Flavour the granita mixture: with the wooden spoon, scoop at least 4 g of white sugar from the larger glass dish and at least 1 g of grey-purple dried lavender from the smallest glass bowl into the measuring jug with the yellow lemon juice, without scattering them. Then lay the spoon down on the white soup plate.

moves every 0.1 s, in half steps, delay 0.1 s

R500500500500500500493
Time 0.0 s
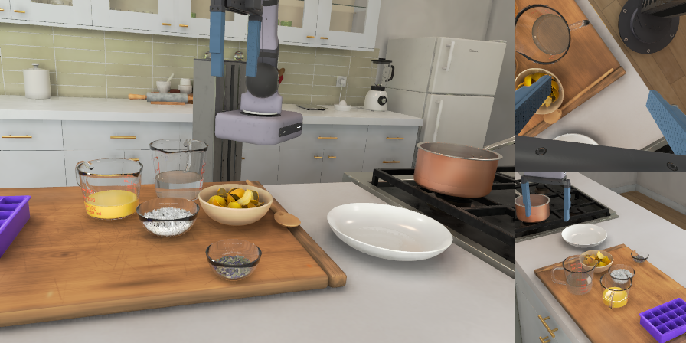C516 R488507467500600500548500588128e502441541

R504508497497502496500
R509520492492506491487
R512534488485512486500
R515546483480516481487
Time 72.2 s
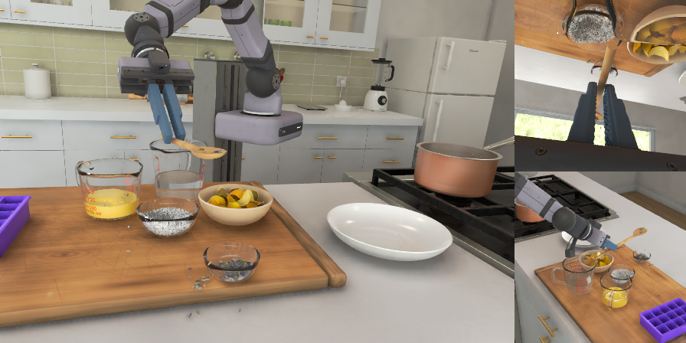C516 R467530413536562430589500546010e479456519

R475482553500522500500
R475486553502522500500
R475492553502522500500
R473496552502522502500
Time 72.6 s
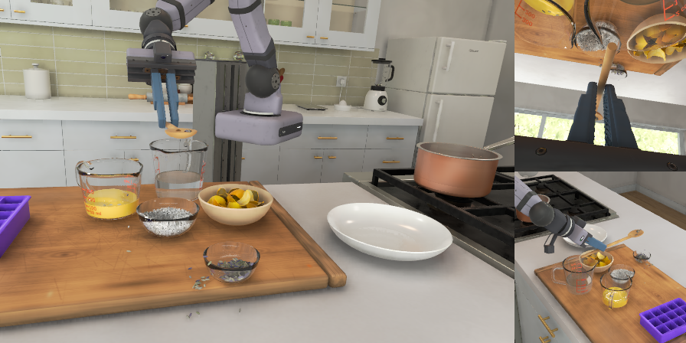C516 R462527425524562425595500530010e484448530

R474500549502520502500
R474502547500520500500
R475506545500520500500
R477508543502518500500
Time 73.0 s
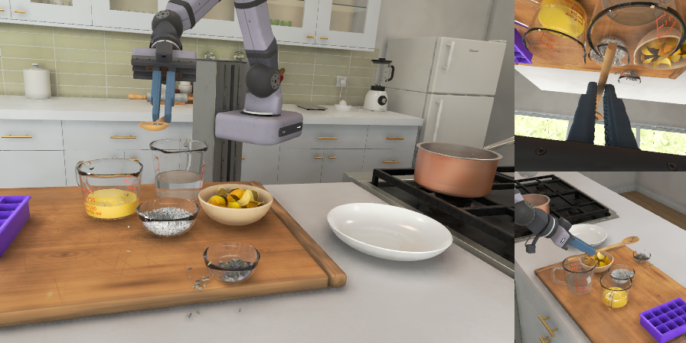C516 R456527435512562422599500515010e488443539

R478508538502518500500
R478508536502518500500
R478510536502516500500
R480510534504514501500
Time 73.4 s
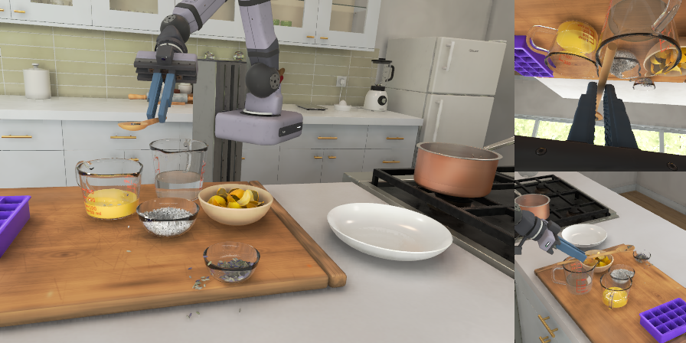C516 R451529444501563422600500501010e492441545

R481510530504514501500
R483512527504514499500
R482512525506512499500
R484512523506512501500
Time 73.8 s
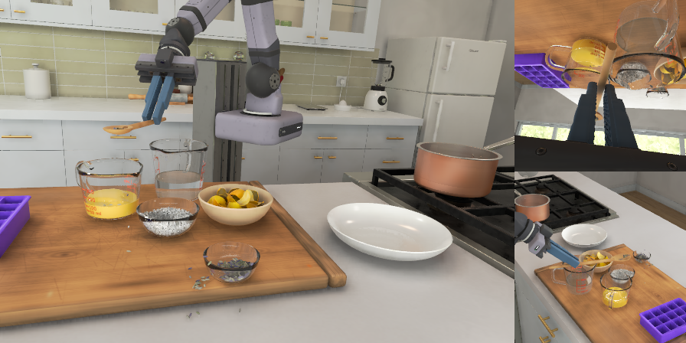C516 R447531451493565424600500491010e494440548

R485514519506510501500
R489518518506508499500
R491522516506508499500
R492522512506508499500
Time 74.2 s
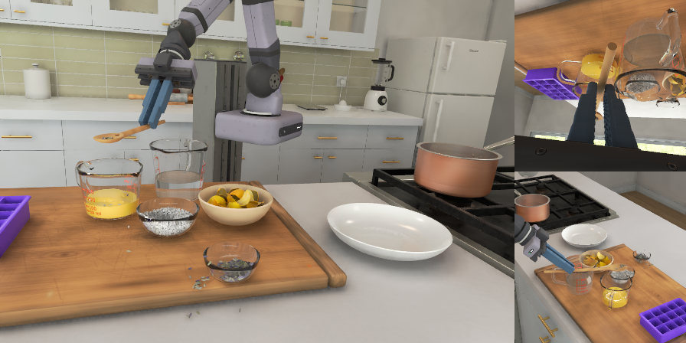C516 R444535455488568428599500483010e494440549

R494524509506506499500
R495524507506502499500
R497516505504502499500
hold
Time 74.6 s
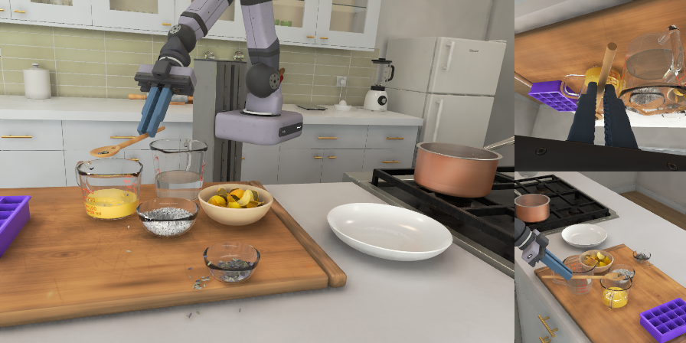C516 R443540457486572432598500480010e493440548

hold
hold
R496496499505494507500
R492492499512490512500
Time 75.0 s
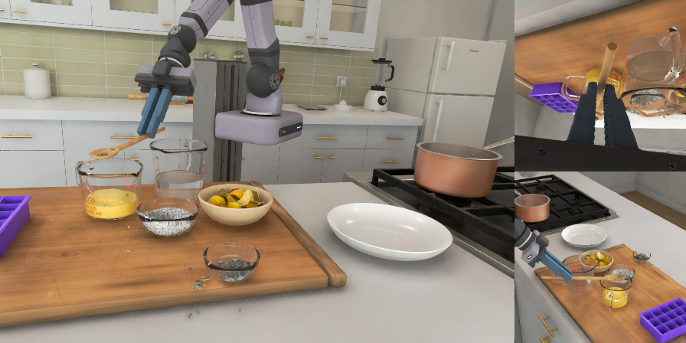C516 R443540457486572432598501480010e493440547

R488488500515490514500
R486486500515490516500
R486484498516488520500
R487482496518486523500
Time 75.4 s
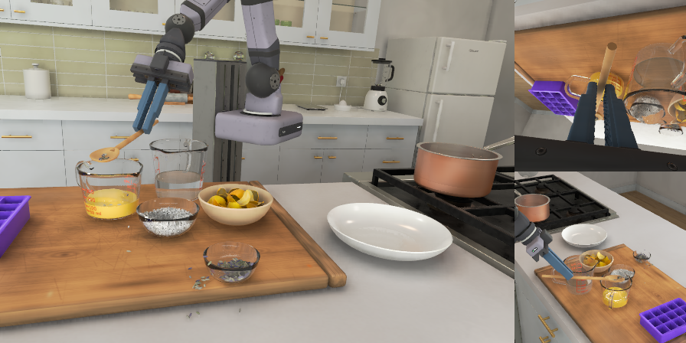C516 R440537457482577439598514489010e494440547

R487480496520484523500
R487480494520484523500
R487482494521484525500
R489482494521484525500
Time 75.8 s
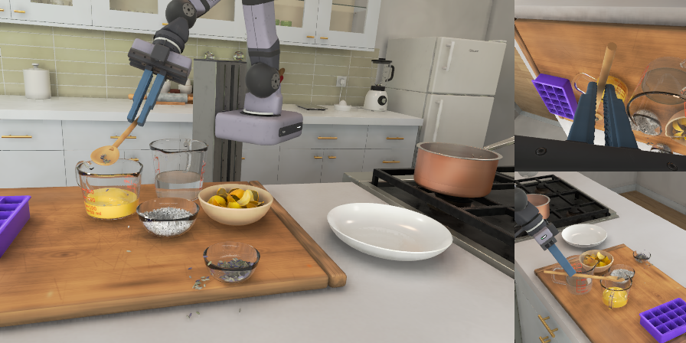C516 R437533456475582449595531504010e495440547

R490480492520484523500
R492480491520486523500
R494478489521486525500
R494476489521484525500
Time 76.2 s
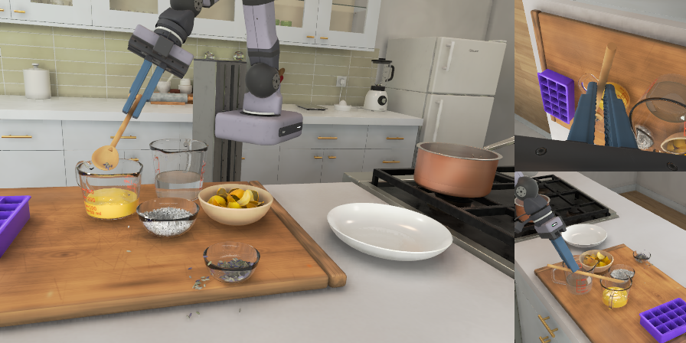C516 R435529454465584459587546520010e496440544

R496476487520484523500
R498476486520484523500
R500478486518484523500
R501478484518484523500
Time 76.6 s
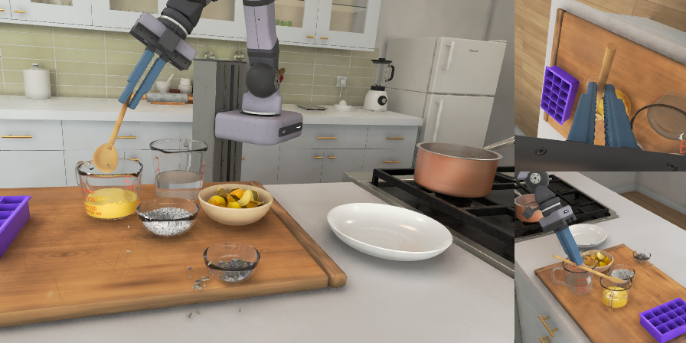C516 R434523451455583467574555538010e496441541

R502480486518486521500
R502484487515488518500
R502486487513490516500
R504486487513490514500
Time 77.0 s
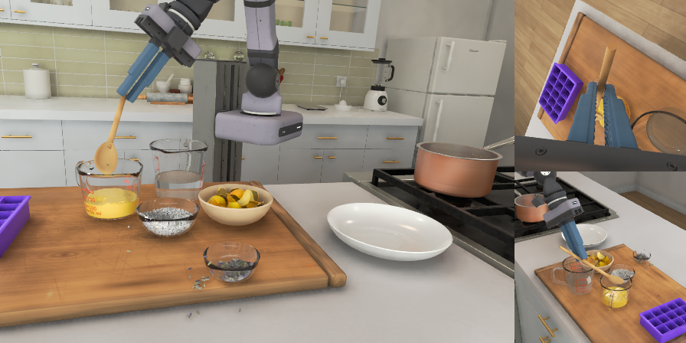C516 R434519449446579473561560552010e497442537

R503492493508494509500
hold
hold
hold
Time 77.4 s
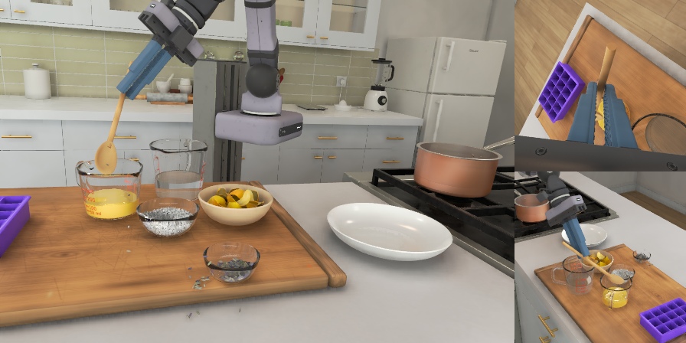C516 R435518447442578474556560557010e498443535

hold
R506492501497506494500
R513484502492512489500
R521478502489518484500
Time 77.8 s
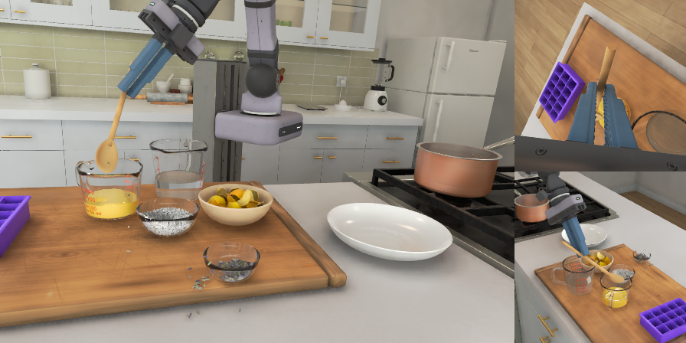C516 R436517447444579474559560554010e498443536

R525478504488522480500
R529482503488524476500
R531488501489524473500
R532494498491522473500
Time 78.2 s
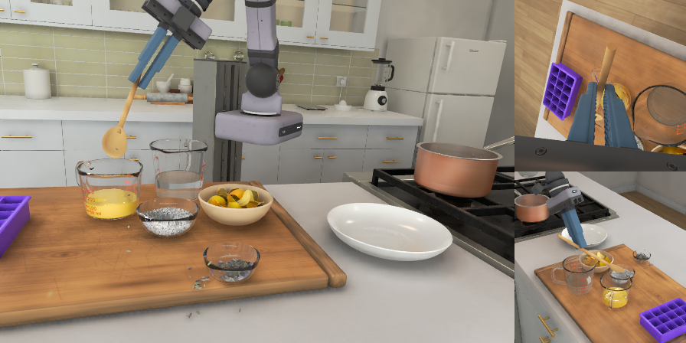C516 R441513448453585476576553538010e498442537

R534502496491522471500
R533506494491522471500
R533508492493522471500
R532512488493522471500
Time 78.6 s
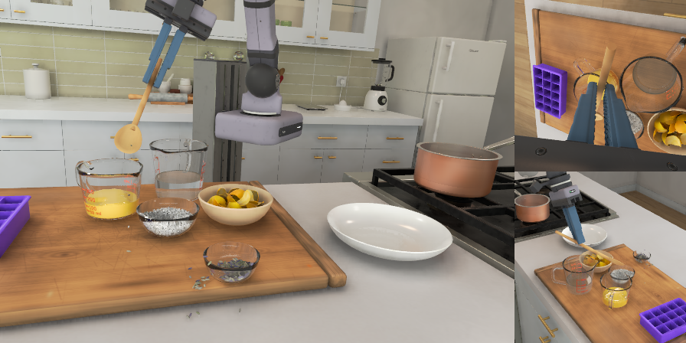C516 R449513447468592476590537521010e497443536

R534514486493522471500
R534514486495520470500
R534514484494520468500
R531516482494522468500
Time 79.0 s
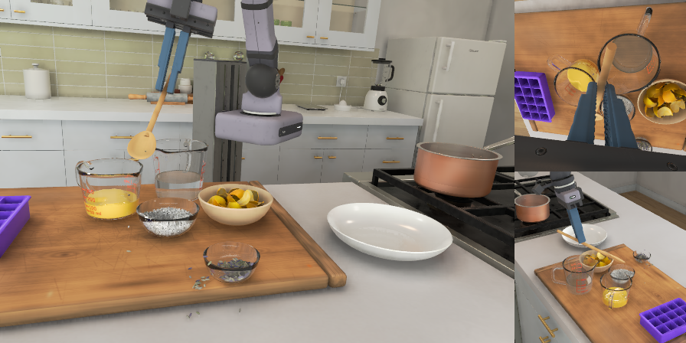C516 R456516444485596476599517504010e495444532

R531518482495522470500
R533516478495520470500
R533514478497522470500
R531514478497522470500
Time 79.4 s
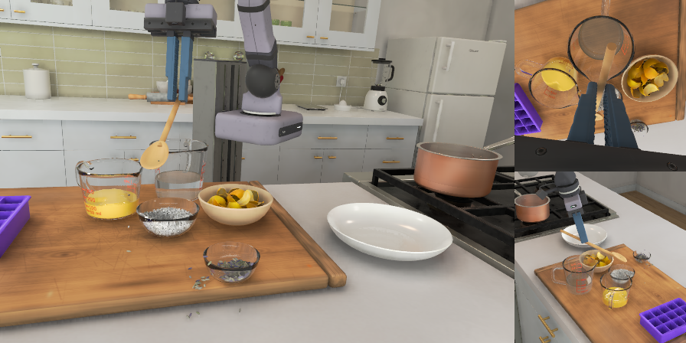C516 R463519440503596473599494487010e492446528

R530514474497522470500
R530514474497522470500
R530510474497522470500
R530508474499522470500
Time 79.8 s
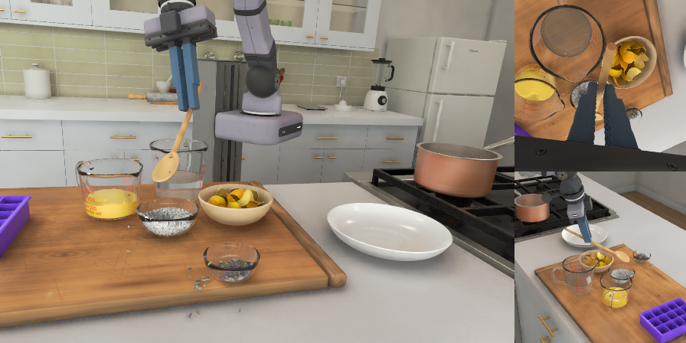C516 R470522434519593470592472471010e489449524

R530508472499522470500
R527506471499522470500
R527504471499522470500
R527502471499522470500
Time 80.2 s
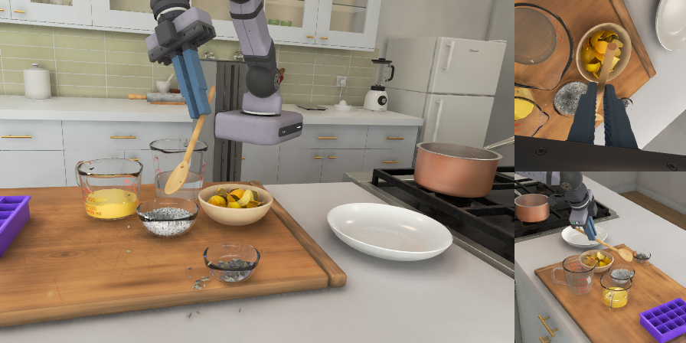C516 R476524428535587465577452457010e486452521

R527500471499524470500
R527498471501524469500
R527498471501522471500
R527496467501522471500
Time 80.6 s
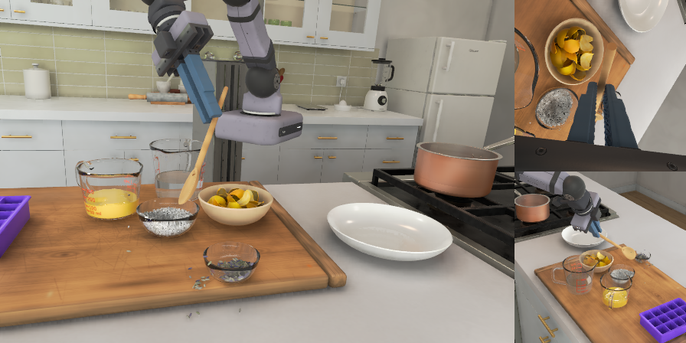C516 R482524422547578458555437445010e484455518

R527494467501522469500
R525494469503520469500
R523494470503520469500
R523492468503522469500
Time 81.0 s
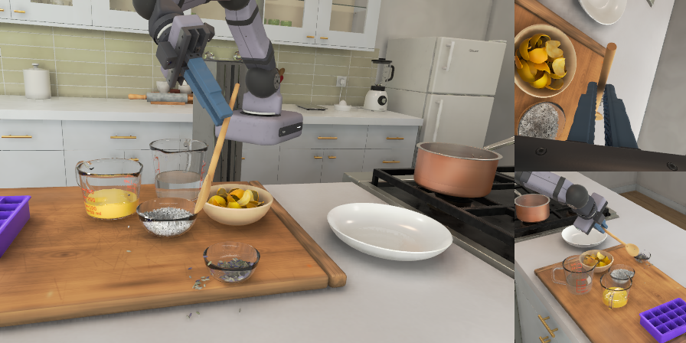C516 R488523415556567451531429437010e482457515

R523490468503522469500
R523492468503522469500
R521494468503520469500
R518494466505520469500
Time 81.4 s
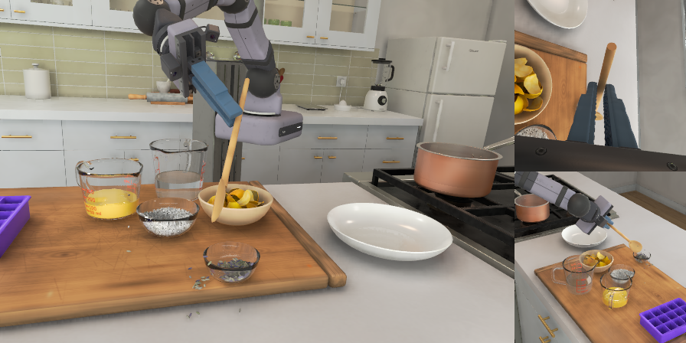C516 R493521407561555443503426432010e482460513

R516494467505520471500
R516496467505520471500
R515500469505520469500
R511502470505520471500
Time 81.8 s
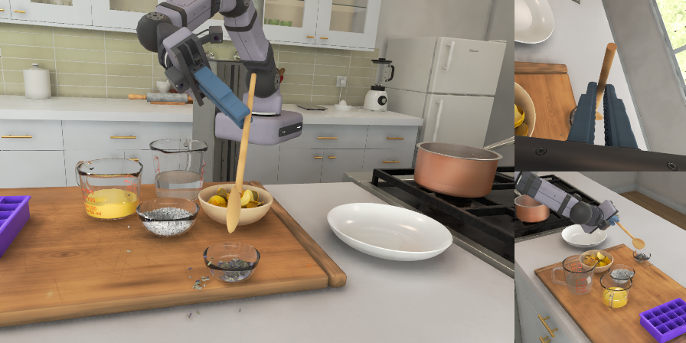C516 R497520400564543436476432431010e482462510

R509504470505520473500
R508506476506516477500
R505506483505512481500
R502504489
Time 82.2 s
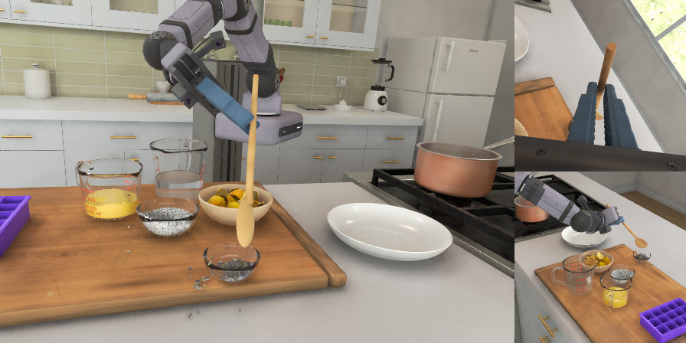C516 R499521394562533429455441433010e482465508

R499502496500504498500
R500500500500502500500
hold
R500502500
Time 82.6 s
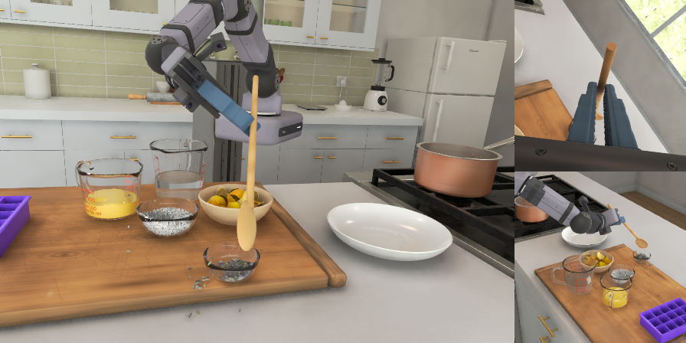C516 R499521393561532428451443434010e483465507

R500518500
R500534502
R500540502
R502536502
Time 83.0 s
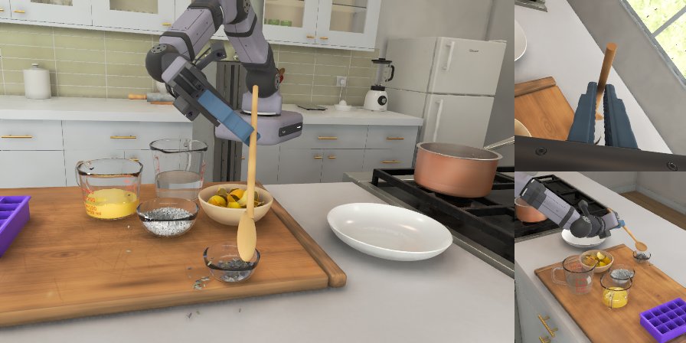C516 R499526393561532428452443434010e482467506

R507528503499496508500
R513518502497494517500
R515510503498492523500
R517508503498492523500
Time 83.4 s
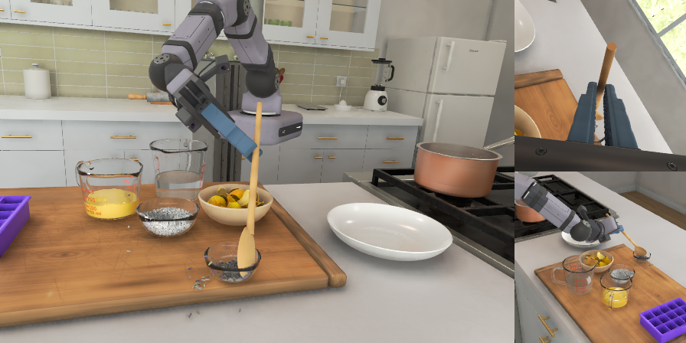C516 R501531394561536429458438433010e482468505

R517506503498492523500
R515508503498492525500
R517510505497488529500
R519516507496486533500
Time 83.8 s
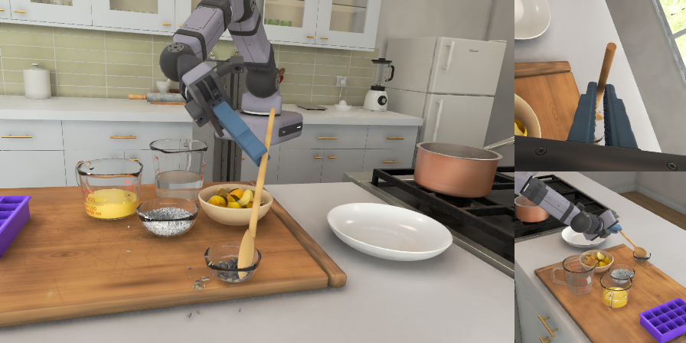C516 R504533395557546432475431432010e486465506

R517518507496488535500
R518520509498488535500
R514520510498484535500
R508520509498482533500
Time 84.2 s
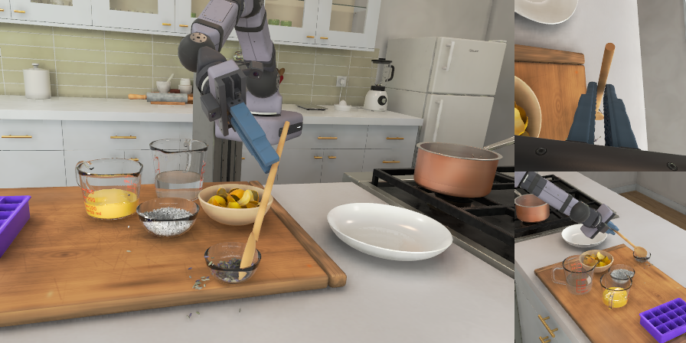C516 R508537396550558436501425433010e490462507

R502518510497480531500
R500520510497480531500
R500518510499480531500
R500516510500482533500
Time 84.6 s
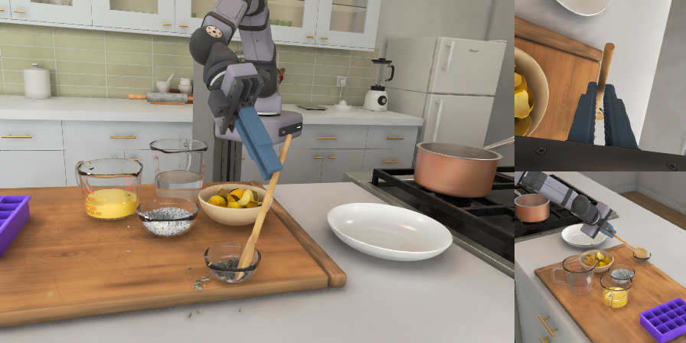C516 R509541399544568441529427438010e493461508

R497514507502482534500
R495512505504482534500
R494510503505484530500
R492508503505486528500
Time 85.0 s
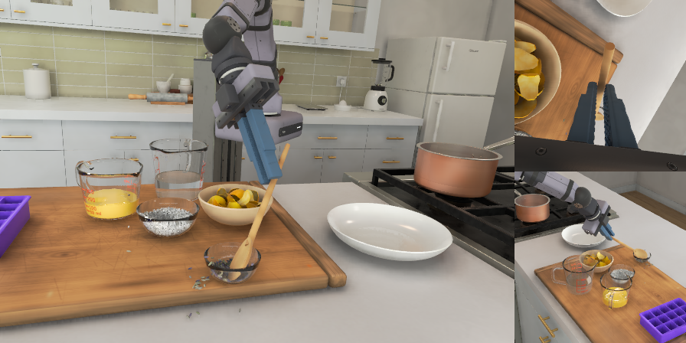C516 R508544400534578448554439442010e496461507

R492504503507486527500
R492498503508488525500
R492492503510490521500
R492488503511490518500
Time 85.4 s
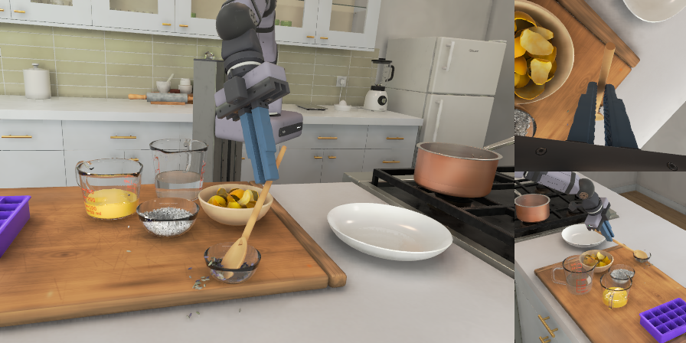C516 R506544401523587455570454445010e499462506

R495492505508486521500
R501500506505484526500
R515504495507494529500
R525504483511510530500
